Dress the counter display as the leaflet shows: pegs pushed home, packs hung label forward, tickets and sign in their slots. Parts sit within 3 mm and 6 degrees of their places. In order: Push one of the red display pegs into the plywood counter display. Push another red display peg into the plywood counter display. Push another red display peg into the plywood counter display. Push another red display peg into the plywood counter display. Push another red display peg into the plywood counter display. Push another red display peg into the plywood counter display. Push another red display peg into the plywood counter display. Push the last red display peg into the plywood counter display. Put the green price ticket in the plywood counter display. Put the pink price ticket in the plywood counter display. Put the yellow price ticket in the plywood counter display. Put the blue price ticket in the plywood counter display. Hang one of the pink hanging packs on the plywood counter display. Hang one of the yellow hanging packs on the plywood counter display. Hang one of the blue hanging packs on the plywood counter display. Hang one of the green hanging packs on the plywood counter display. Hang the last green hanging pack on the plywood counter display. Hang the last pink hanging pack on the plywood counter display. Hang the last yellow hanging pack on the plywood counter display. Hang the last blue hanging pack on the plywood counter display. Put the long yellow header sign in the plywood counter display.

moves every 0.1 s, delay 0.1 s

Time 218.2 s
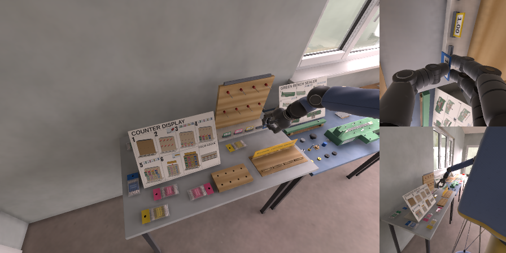C545 R619682436492588547469453583000t500501671i515520680m485520681e676560313

R494510520500500497500
R497509509500500498500
R499504502
hold
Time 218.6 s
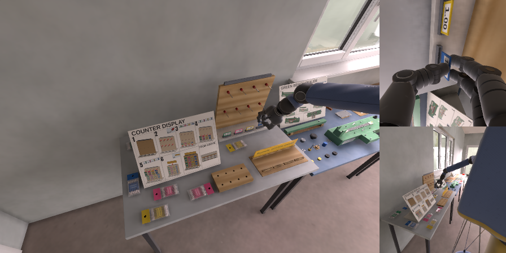C545 R618686444496589546467455583000t500501671i515520680m485520681e672561320

hold
hold
hold
R498501500499502498500
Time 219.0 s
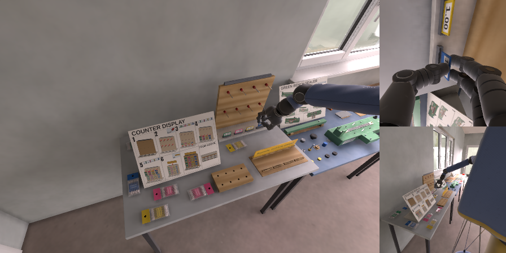C545 R618687444496588547467455583000t500501671i515520680m485520681e672561320

R498503500498503497500
R498505500498502497500
R498505499
R497503497
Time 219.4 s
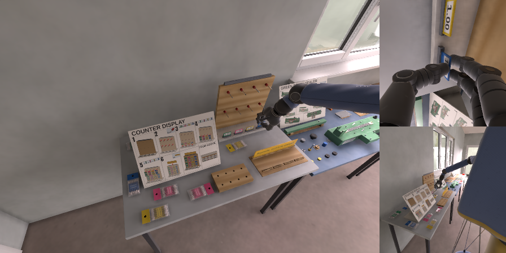C545 R618690444500590544468458585000t500501671i515520680m485520681e669561323

R496500497
R497499498499500503500
R499499499498500506500
R502500500498500508500
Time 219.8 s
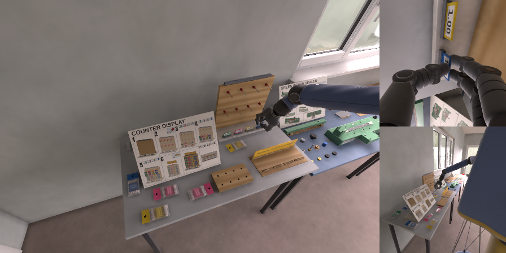C545 R617690444496590543470458586000t500501671i515520680m485520681e670562323

R502500500498500508500
R501502500
R500504500499500502500
Re496501505
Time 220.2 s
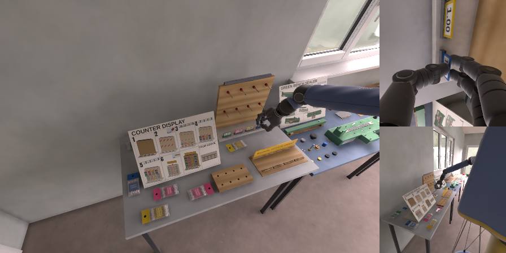C545 R617692444489591541473458587000t500501671i515520680m485520681e670564322

hold
hold
hold
Rt500495503i500504500m500504500
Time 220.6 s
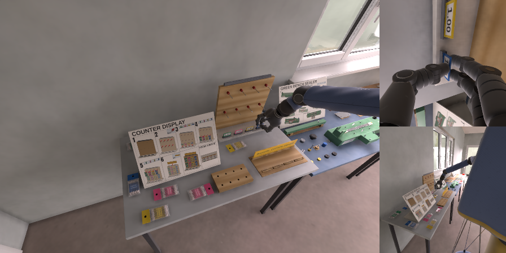C545 R617693444489591541473458587000t500501671i515520680m485520681e670564322

Rt500492504i500503499m500503499
Rt500489505i500503499m500503499
Rt500493503i500504499m500504499
Rt500499500
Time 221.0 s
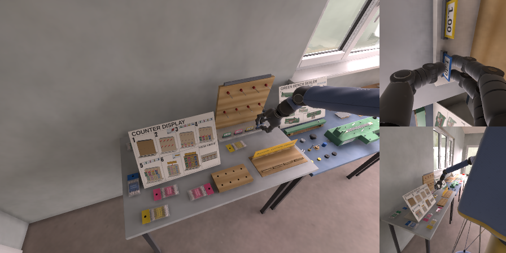C545 R617693444489591541473458587009t500491675i515523679m485524680e670564322

Rt500503498i500503499m500503499
Ri500504499m500503499
Ri500504499m500503499
Ri500505500m500504500
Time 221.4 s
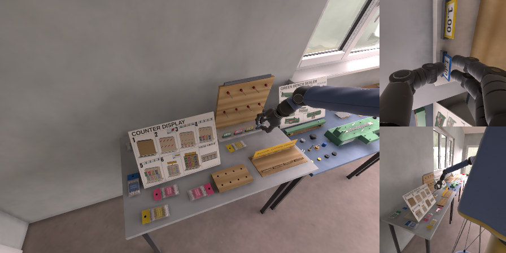C545 R617693444489591541473458587011t500494674i515527678m485528679e670564322

Ri500505500m500504500
Rm500504500
hold
R500497499
R500490498
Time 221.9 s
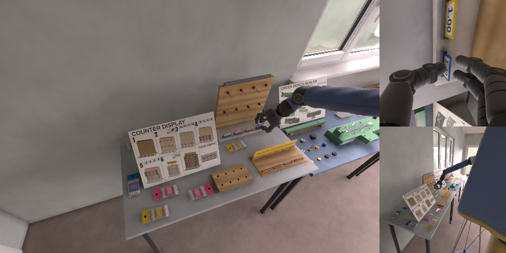C545 R617693444489591541473458587015t500494673i515532678m485532679e670564322

R499483496500499499500
R498482489500497498500
R497484481499495497500
R494487469498489494500
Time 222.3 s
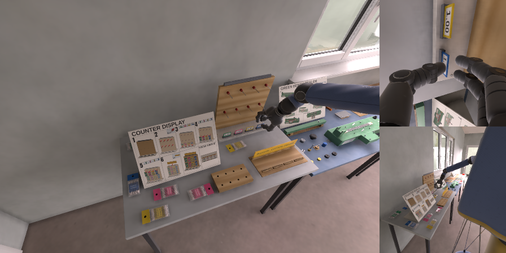C545 R617688441490591541470458586016t500494673i515532678m485532679e673561318

R488489458497482492500e508488489
R481488451496477490500
R474487448494473488500
R466485452493470488500
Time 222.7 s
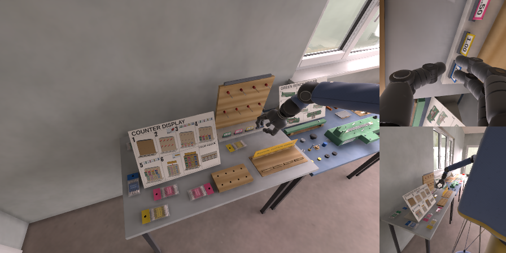C545 R611682423491594534442467575016t500494673i515532678m485532679e676555313

R460482458493469488500e489484516
R456480464492468489500e483481524
R452479467492468490500e478481529
R451480467492468491500
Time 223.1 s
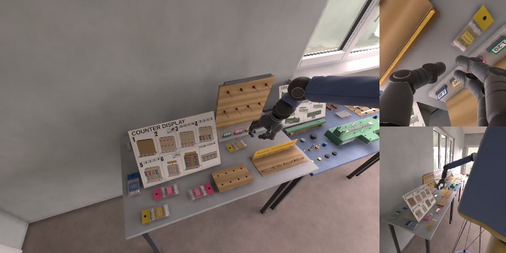C545 R594675405494597522410486542016t500494673i515532678m485532678e671547321

R453482465491468492500
R459484466491468494500
R466488468491468495500e476486525
R478492473491471496500
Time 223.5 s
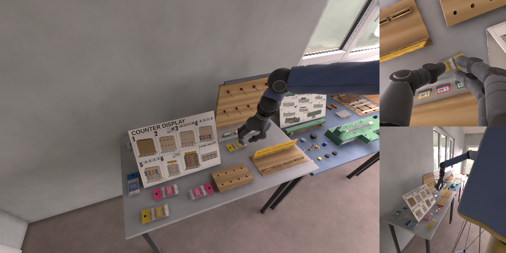C545 R576668391498600509400498497016t500494673i515532678m485532678e661540332

R489495480493476497500
R496498489496486499500
hold
R499498499499500500500
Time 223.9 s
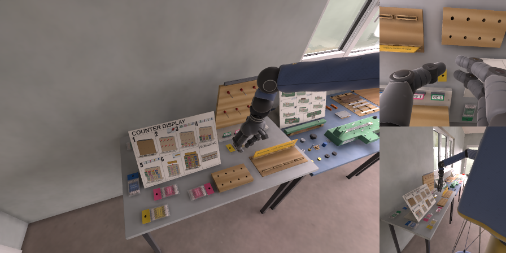C545 R572667384499600501405500468016t500494673i515532678m485532678e658539335

hold
Rt500482503i500493500m500493500
Rt500475503i500502500m500502500
Rt500469503i500511500m500511500
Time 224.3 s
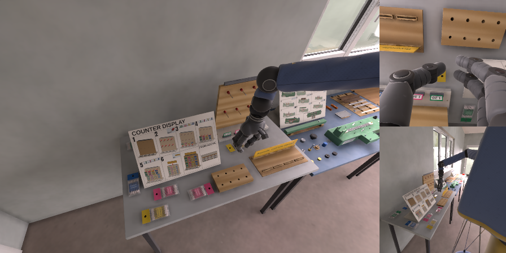C545 R572667384499600500405500469021t500487675i515530678m485530679e658539335

Rt500470501i500519500m500521499
Rt500468501i500522501m500525500
Rt500471500i500526500m500526500
Rt500469499i500529499m500523499
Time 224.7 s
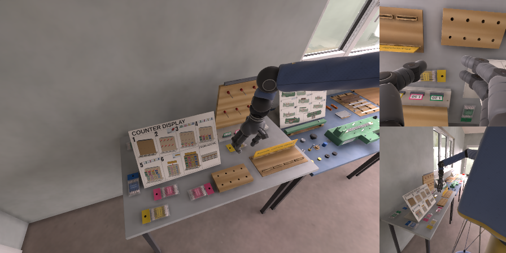C545 R572667384499600500405499469079t500449678i515549679m485551679e658539335

Rt500473499i500531499m500527499
Rt500472499i500524500m500522500
Rt500482500m500515501
Rt500502502i500491500m500490500
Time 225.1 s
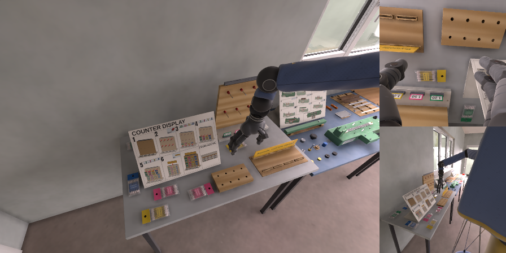C545 R572667384499600500405499469147t500413677i515584679m485582678e658539335

Rt500522500i500489500m500489500
Rt500510499m500491499
Rt500509498i500491499m500491499
Rt500503498i500490499m500490499
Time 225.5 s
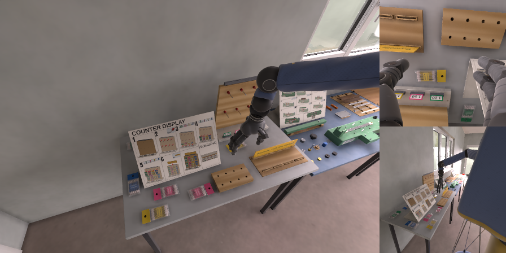C545 R572667384499600500405499469125t500426677i515574679m485572679e658539335

Rt500506499i500490499m500489499
Rt500507500i500489500m500488500
Rt500508500i500488500m500487500
Rt500509500i500487500m500487500
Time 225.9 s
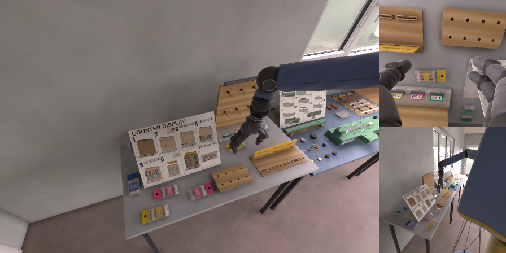C545 R572667384499600500405499469106t500432677i515561678m485559678e658539335

Rt500509500i500488500m500488500
Rt500508500i500488500m500488500
Rt500508500i500488500m500488500
Rt500509500i500488500m500488500
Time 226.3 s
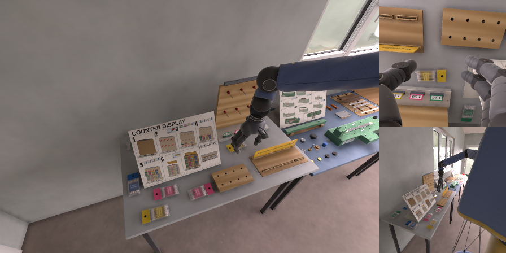C545 R572667384499600500405499469081t500442677i515547678m485544678e658539335

Rt500510500i500488500m500488500
Rt500512500i500488500m500488500
Rt500512500i500488500m500488500
Rt500512500i500488500m500488500
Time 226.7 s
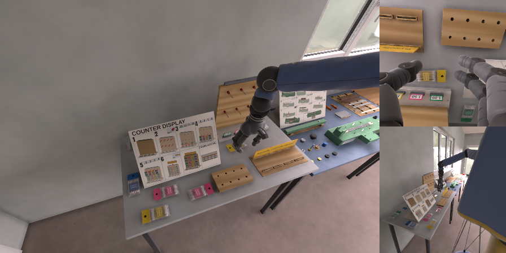C545 R572667384499600500405499469055t500454677i515533678m485530678e658539335

Rt500512500i500489500m500495500
Rt500512500i500495500m500495500
Rt500512500i500496500
Ri500499500m500499500
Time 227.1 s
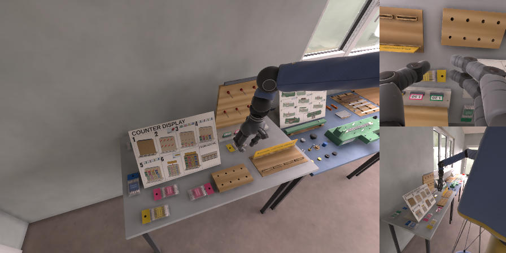C545 R572667384499600500405499469031t500469677i515522678m485522678e658539335

Rt500502499i500495499m500497499
Rt500504500i500499500m500499500
Rt500503499i500498499m500498499
Rt500500501i500501500m500501500
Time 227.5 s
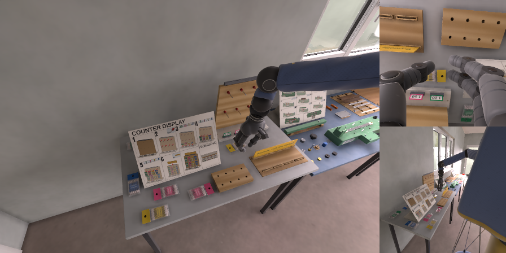C545 R572667384499600500405499469022t500475676i515519678m485519678e658539335

Rt500501500i500500501m500500501
Rt500503499i500497500m500498500
Rt500501500i500501500m500501500
Rt500502500i500501500m500501500
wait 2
R494495495500510500500t500494500i500507500m500507500
R488492490499520501500t500485500i500515500m500515500
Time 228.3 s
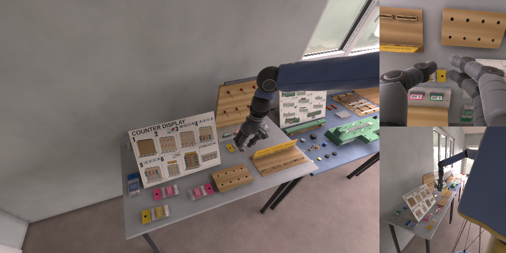C545 R571667384499600500404499471019t500478676i515520678m485520678e658539335

R475493481499527502500t500477500i500522500m500523500e495502505
R464498472499531502500t500481500i500520500m500519500e489503511
R456502466498532502500t500488500i500513500e486508515
R454505464497532502500e482512518
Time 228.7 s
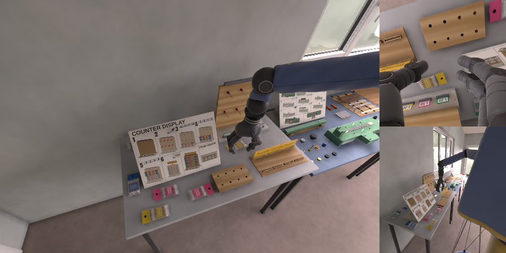C545 R559666375497600499401497512062t500457676i515541678m485541678e653540340

R454507464497532502500m500502500e481514519
R454509464497532503500e479515519
R454512464497532503500e474516521
R454514464497532502500
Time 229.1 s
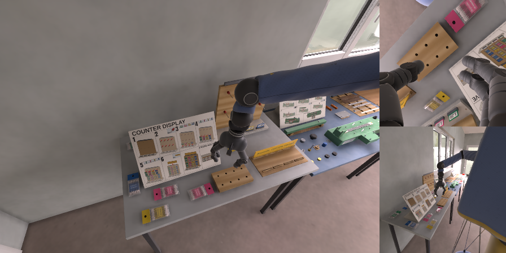C545 R540670360493600498418496557068t500454677i515545678m485544678e642546350

R456516466496532502500
R459517469496531502500
R470518477497527502500
R481517486497522502500e490518505
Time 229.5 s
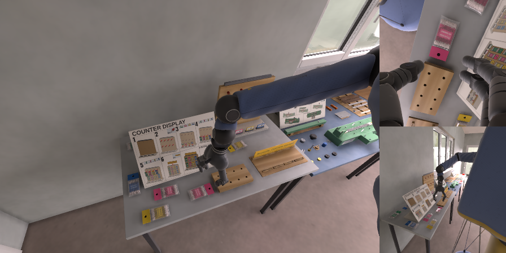C545 R522678346490599496452499588068t500454677i515545678m485544678e629556360

R491514493498514501500e499515501
R497510497e503511499
R499506498500501501500e506505497
Re506501497
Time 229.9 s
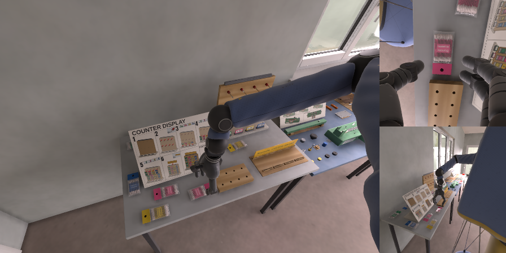C545 R518683344489599496468500595068t500454677i515545678m485544678e627559361

R499499499500500500500
hold
R499501499
R498513499
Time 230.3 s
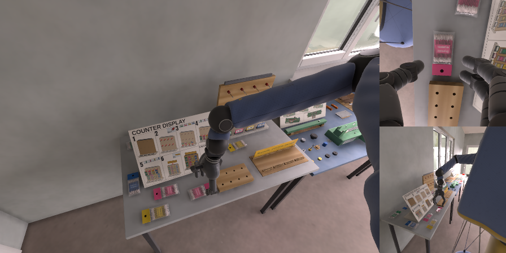C545 R518683344488599496468500595068t500454677i515545678m485544678e627559361

R497526498
R496532498
R495530498
R496521498
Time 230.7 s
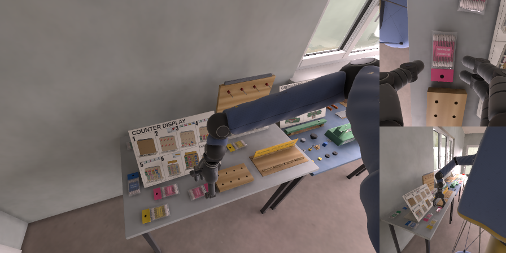C545 R517692343489599496468500595068t500454677i515545678m485544678e625566361

R498512498
hold
R499500499
hold
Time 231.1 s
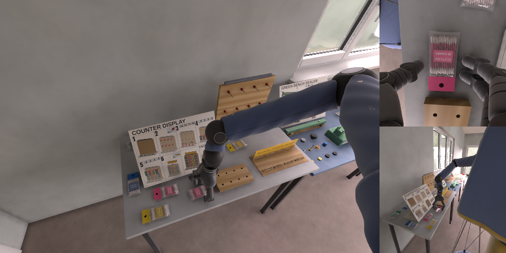C545 R517699343489599496468500595068t500454677i515545678m485544678e624572361

R499499499500499500500
hold
Rm500501500
Rt500504500i500496500m500496500
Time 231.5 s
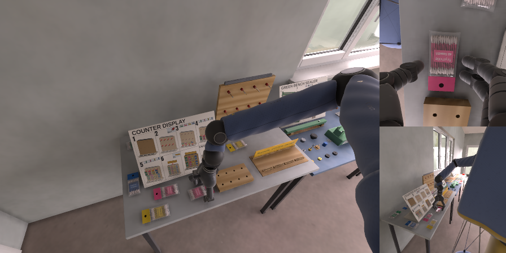C545 R516699343488599496467500594068t500454677i515545678m485544678e624572361

Rt500505500i500495500m500495500
Rt500505500i500495500
Rt500505500i500495500m500495500
Rt500505500i500495500m500495500
Rt500505500i500495500m500495500
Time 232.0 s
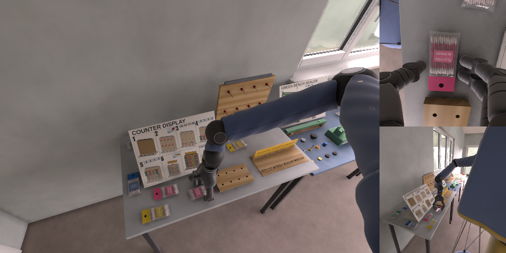C545 R516699343488599496467500594057t500460677i515539678m485540678e624572361

Rt500505500i500495500m500495500
Rt500500499i500499500m500500501
Rt500503499i500498499m500498500
Rt500506499i500495499m500496499
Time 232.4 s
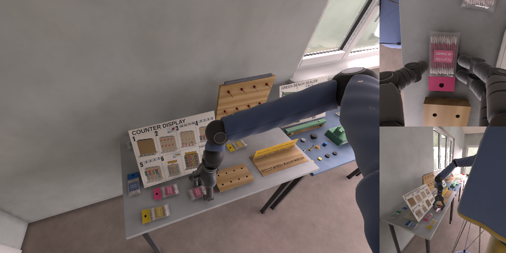C545 R516699343488599496467500594053t500461676i515537678m485538678e624572361

R499498499t500509499i500494499m500494499e502497499
R500487499501499500500i500494499e503489499
R502475501503496500500i500493499m500494499e508482498
R509469508507488501500m500493499e518478492
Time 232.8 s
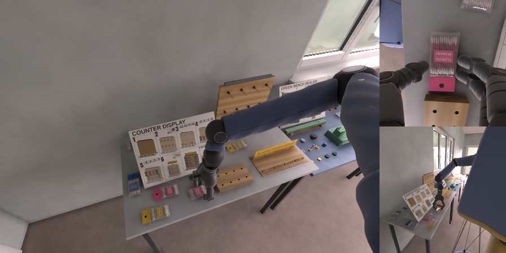C545 R517695343488599498465498594051t500463677i515536678m485537678e625568361

R519469517511480501500t500508498e530475485
R531475528513476500500e541477476
R539481536514476499500e550482468
R542486541514477499500
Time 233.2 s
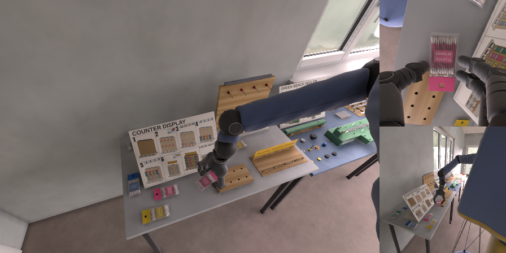C545 R530684355486598512436482575050t500463676i515536678m485536678e641559352

R542489542514478498500
R542490543514479497500
R541490543514479496500
R539491543514479495500
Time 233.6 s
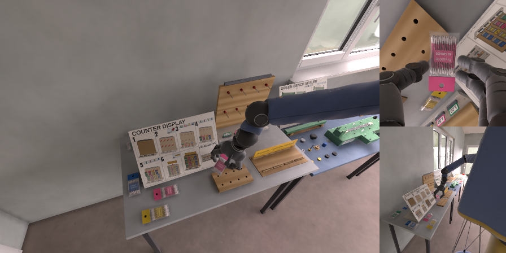C545 R548680375484595526415473546050t500463676i515536678m485536678e660557334

R539492543514480494500e531494465
R539493543514481494500
R539492544514481493500
R540494545514481492500e522502470
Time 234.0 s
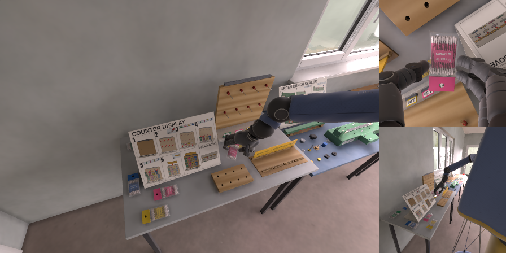C545 R566678394482590539404475514050t500463676i515536678m485536678e672556320

R538493546514482492500e518500475
R534494546514482491500e513502481
R528495545515481490500e508503486
R516497536514483490500
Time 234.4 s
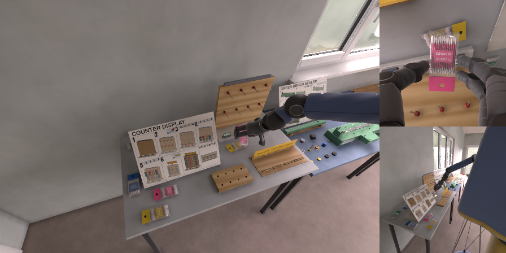C545 R581675415481584552402489482050t500463676i515536678m485536678e677555312

R506497527512486491500
R499498516508492495500
R496499507
hold
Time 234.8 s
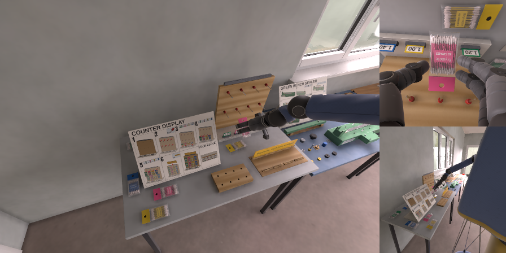C545 R583675424481579558405500468050t500463676i515536678m485536678e677556313

hold
hold
hold
R497497503510500503500
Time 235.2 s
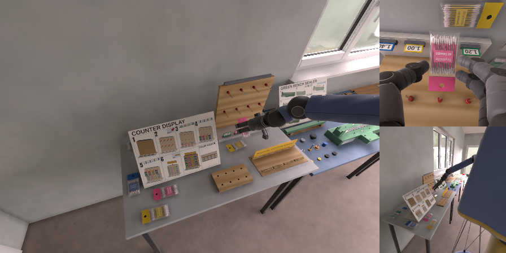C545 R582675424481579558405500469050t500463676i515536678m485536678e677556313

R495495507519500507500
R497495507521500508500e511522479
R497495509520500508500e506521487
R496497510515500505500e500516498
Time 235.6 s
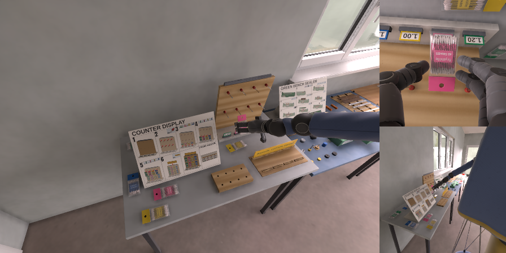C545 R581673429474558577405499469050t500463676i515536678m485536678e680565306

R496500510509500503500e497511504
R494500510506499502500e495510507
R495501509507499502500
R496502508511500504500
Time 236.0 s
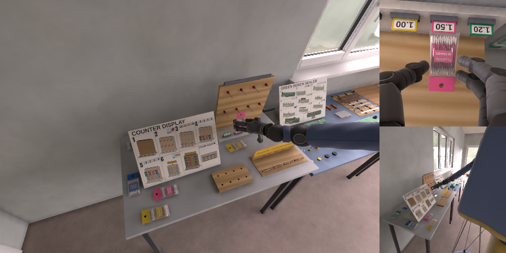C545 R579673433472548583405500468050t500463676i515536678m485536678e679568308

R497504507515500506500
R497505506518500506500
R497505505518501506500
R498504503516501505500
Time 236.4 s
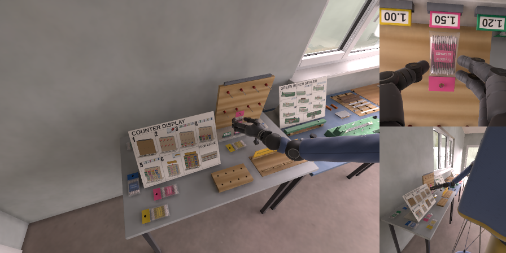C545 R578675437469526591405499468050t500463676i515536678m485536678e675580312

R498503502513500504500e486525512
R499502500508500502500
hold
R499498499
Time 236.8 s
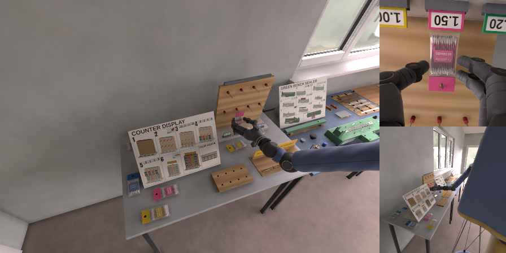C545 R578676437468514594405500467050t500463676i515536678m485536678e672587314

R498498499
hold
hold
Rt500504499i500497499m500497499
Rt500501500i500499500m500499500
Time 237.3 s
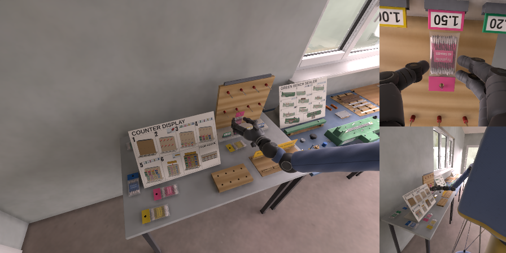C545 R578676438468514594405500468052t500462677i515536678m485537678e671587315

Rt500499500i500502500m500502500
Rt500497500i500503500m500503500
Rt500496500i500504500m500504500
Rt500494500i500505500m500505500
Rt500496500m500503500
hold
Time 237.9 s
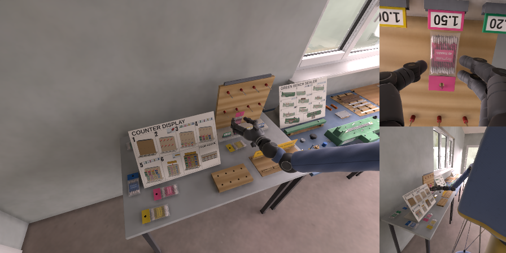C545 R578676438468514594405500468061t500458677i515541678m485541678e671587315

hold
hold
R500498497
R500498495
